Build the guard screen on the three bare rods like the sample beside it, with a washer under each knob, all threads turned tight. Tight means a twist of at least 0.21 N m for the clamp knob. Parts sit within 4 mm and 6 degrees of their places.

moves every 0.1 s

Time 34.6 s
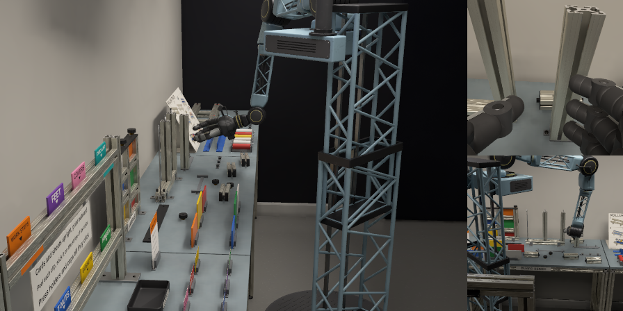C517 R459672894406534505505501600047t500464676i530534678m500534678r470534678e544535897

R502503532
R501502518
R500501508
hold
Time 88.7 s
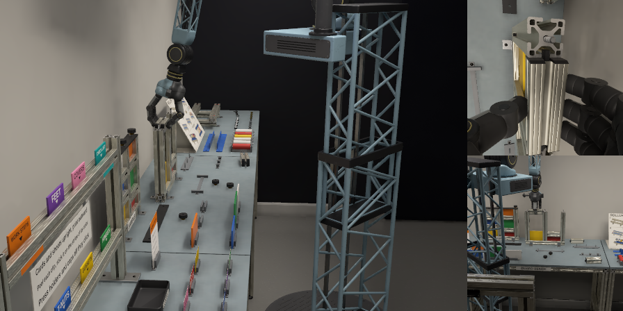C517 R427640816472596501404472506032t500471675i530526678m500526678r470526678e479463815

R500538500
R500543500
R501545500
R501545500
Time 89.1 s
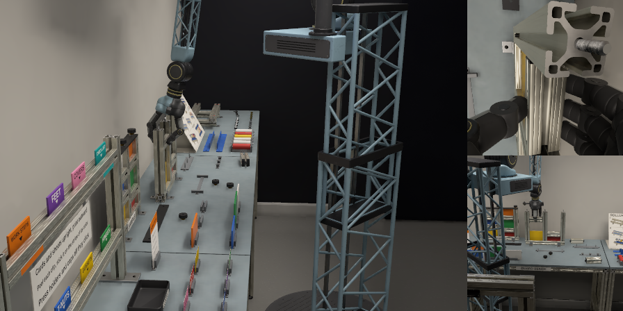C517 R427658816472596501404472506032t500471675i530526678m500526678r470526678e473479817

R501545500
R501539500
R501529500
R501520500
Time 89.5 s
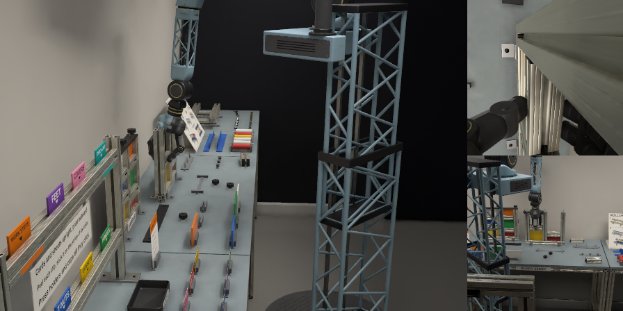C517 R427675816472596501404472506032t500471675i530526678m500526678r470526678e469495819

R501514500
R501510500t500515495i500492498m500492498r500492498
Rt500499500i500499500m500499500r500499500
R500500500i500501500m500501500r500501500
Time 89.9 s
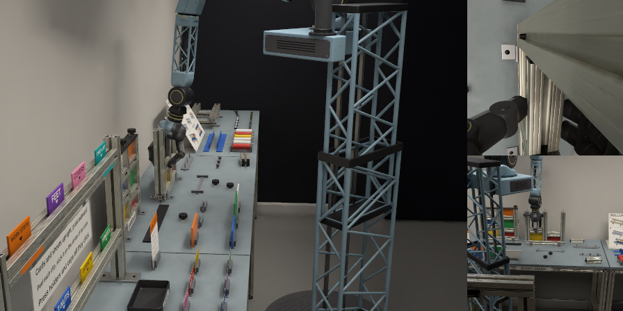C517 R427680816472596501404472506034t500470675i530527678m500527678r470526678e468499819

hold
Rt500501500i500501500m500501500r500501500
Rt500500499i500501500m500501500r500501500
Rt500496500i500505500m500505500r500505500
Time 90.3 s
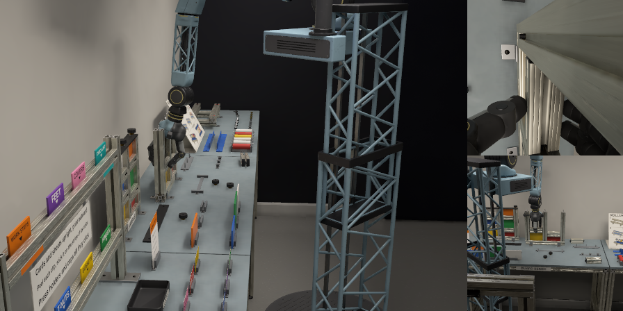C517 R427679816472596501404472506037t500468675i530529678m500529678r470528678e468499819

Rt500492500i500509500m500508500r500509500
Rt500492500i500507500r500507500
Rt500496500
hold
hold
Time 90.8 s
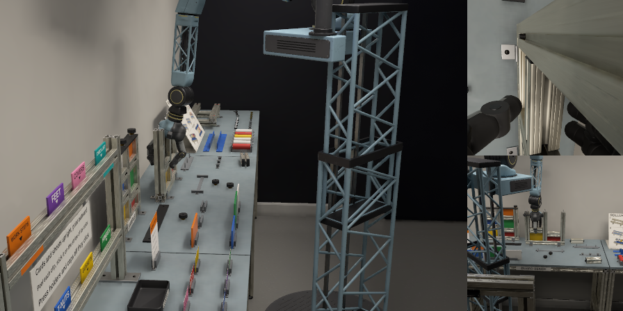C517 R427679816472596501404472506052t500461675i530536678m500536678r470536678e468499819

hold
hold
R500490500
R503478500
R516469499
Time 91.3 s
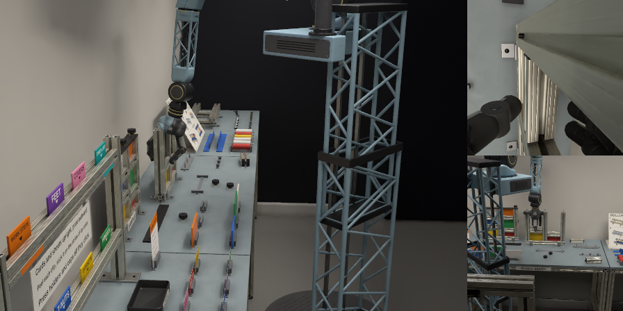C517 R428673816472596501404472506052t500461675i530536678m500536678r470536678e469495819

R532469498
R548476497
R558486495t500501501i500498500m500498500r500498500
R561498488t500504501i500495500m500495500r500494500
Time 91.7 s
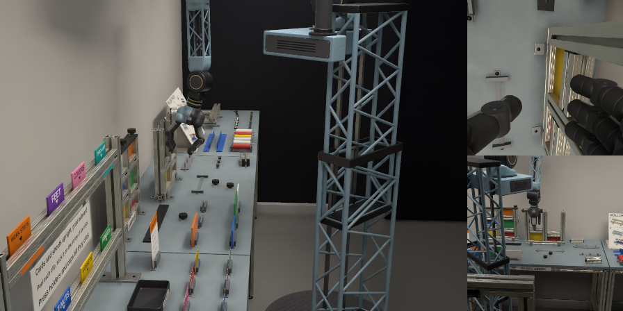C517 R449664814471596502404471506051t500462676i530535678m500535678r470535678e473483823

R557507480t500508500i500491500m500492500r500491500
R548511465t500510500i500489500m500490500r500489500
R540509452t500512500i500489500m500489500r500489500e485517472
R534506444t500511500i500495500m500495500r500495500e483515462
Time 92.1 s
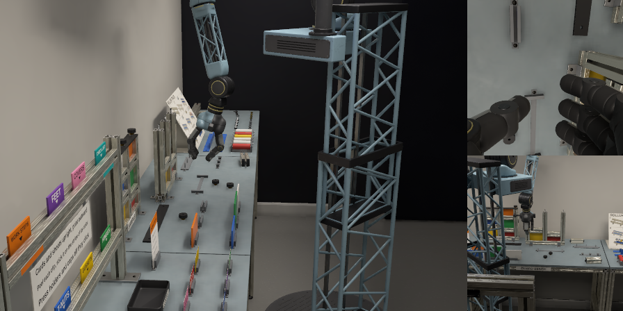C517 R469668798472596501404471506028t500472676i530523678m500524678r470523678e470488818

R531505442t500505500i500495500m500495500r500495500e484518459
R530506443t500501500i500499500m500499500r500499500
R530506442t500506498i500496499m500496499r500495499
R529508442t500502500i500498500m500499500r500499500
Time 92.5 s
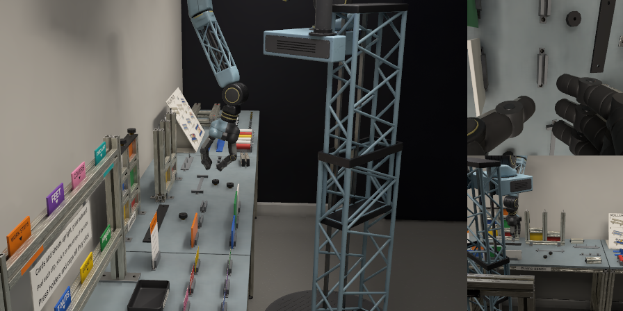C517 R482670774472596501404472506020t500478675i530520678m500521678r470520678e463496800

R528509442t500504499i500498500m500498500r500498500
R528509442500500499500t500508498i500495499m500496499r500495499
R528510443t500499500i500500501m500499500r500501500
R527510444t500498501i500501500r500501500
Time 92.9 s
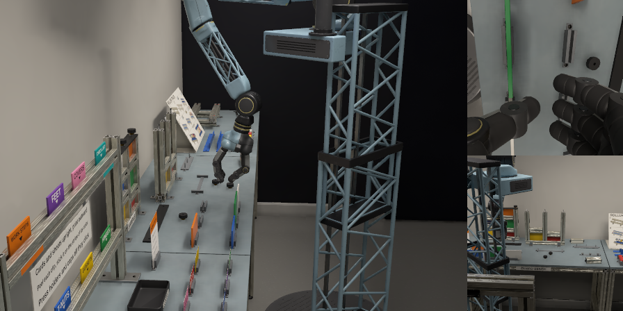C517 R494674749473596502404473506014t500481675i530518678m500519677r470518678e460507776

R526510447
R520507459r500501500
R513505473
R506502487
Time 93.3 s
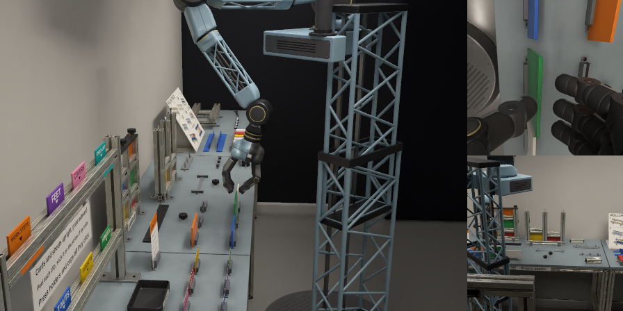C517 R502677734473596502404472506017t500479676i530519678m500519678r470519678e461515759

hold
hold
hold
R499506506
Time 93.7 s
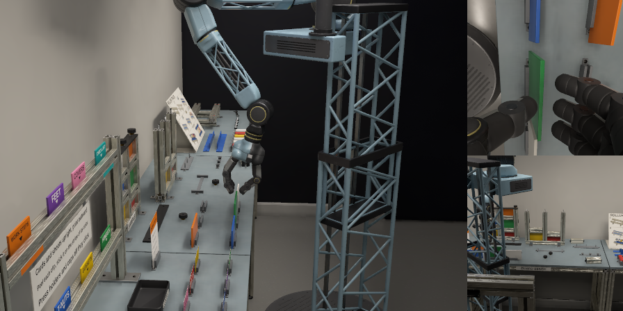C517 R502677734473596502404472506017t500479676i530519678m500519678r470519678e461515758

R498513512
R498520513500499500500
R498523510
R499522505
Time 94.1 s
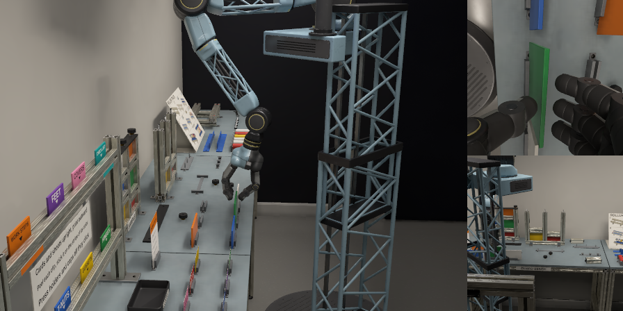C517 R501686738473596502404473505017t500479676i530519678m500519678r470519678e461522762

R500518501t500501500i500499500m500499500r500499500
R501511501t500505500i500496500m500496500r500495500
hold
Rt500505500i500495500m500496500r500495500
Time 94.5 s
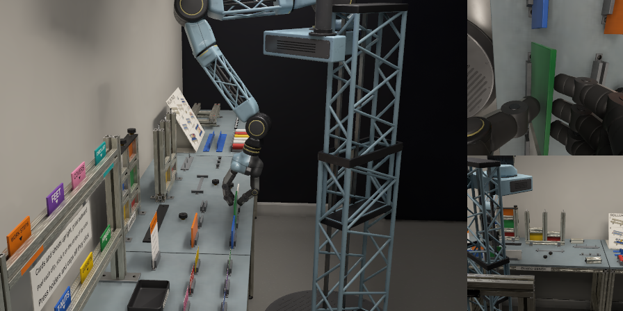C517 R501690738473596502404472505010t500483676i530516678m500516678r470515678e461527762

R500499500t500505500i500495500m500496500r500495500
Rt500505500i500495500m500496500r500495500
Rt500505500i500495500m500496500r500495500
Rt500499500i500500499m500496500r500500499
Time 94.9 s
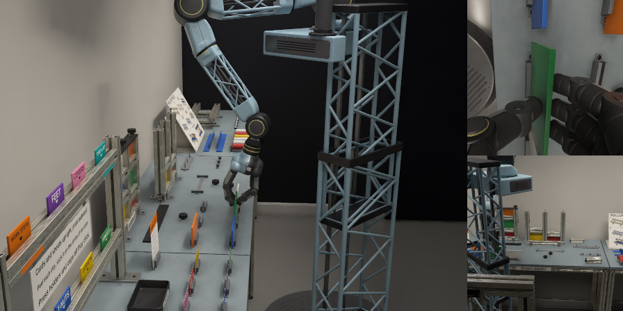C517 R501690738473596501404472505004t500486677i530512679m500513678r470512679e461527762

Rt500503499i500499499m500499500r500498499
Rt500508497i500497499m500498499r500496499
Rt500512495i500494498m500496498r500494498
Rt500512495r500493498
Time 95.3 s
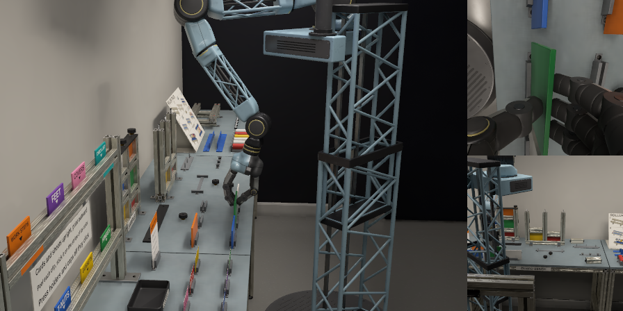C517 R501690738473596502404473505002t500487676i530512678m500512678r470512678e461527762

R500498500t500512495i500493498m500494498
R500490500
R498478501r500493497
R491463503
